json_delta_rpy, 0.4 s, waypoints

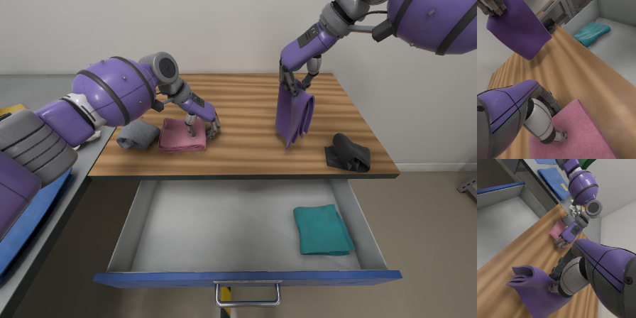R 615 -142 987, 24 -17 -96, -1 98 -17, 3, tips 14 32 125, 22 49 125, 7 51 127, -13 48 121. L 638 118 820, 9 19 -98, -11 98 18, 35, tips 15 -22 125, 21 -72 125, 4 -72 125, -12 -72 122. Base. Head 0 50. Camera 183 0 1234, 64 0 -77, 0 -100 0

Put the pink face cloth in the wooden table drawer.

{"right": {"position": {"x": 0.6, "y": 0.1, "z": -0.3}, "rotation": {"roll": 0.1, "pitch": -0.2, "yaw": 0.5}, "grip": 0.00, "thumb": {"thumb_x": 4.5, "thumb_y": 34.1, "thumb_z": -14.2}, "index": {"index_x": -3.4, "index_y": -17.1, "index_z": -7.8}, "middle": {"middle_x": -1.9, "middle_y": -12.0, "middle_z": -6.2}, "ring": {"ring_x": 0.2, "ring_y": -0.4, "ring_z": -0.3}}, "left": {"position": {"x": -0.7, "y": 5.2, "z": -1.9}, "rotation": {"roll": -0.1, "pitch": 0.1, "yaw": 0.0}, "grip": 0.22, "thumb": {"thumb_x": -0.2, "thumb_y": -7.4, "thumb_z": -0.3}, "index": {"index_x": 0.0, "index_y": 8.1, "index_z": 0.0}, "middle": {"middle_x": 0.0, "middle_y": 8.1, "middle_z": 0.0}, "ring": {"ring_x": 0.0, "ring_y": 8.5, "ring_z": 0.0}}, "base": {"forward": -0.1, "left": 0.0, "turn_left": 0.0}, "head": {"pan": -0.1, "tilt": -0.2}}
